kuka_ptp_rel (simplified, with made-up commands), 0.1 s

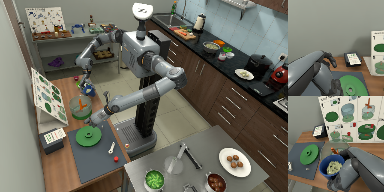R joints 24 62 -43 115 -108 49 -106, 428 -35 962, -29 74 -60, 86 -6 -50, 53, tips 16 10 123, 27 81 124, 6 79 124, -14 43 56. L joints 99 106 -123 116 -109 18 -106, 516 302 1026, 18 -45 -88, -93 -36 0, 21, tips 17 -20 107, 26 -72 109, 6 -44 75, -13 -40 66. Torso joints 733. Base. Camera 697 1022 1892, -45 -60 -66, -86 50 12

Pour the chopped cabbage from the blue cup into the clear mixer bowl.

R: GRIP(38.1)
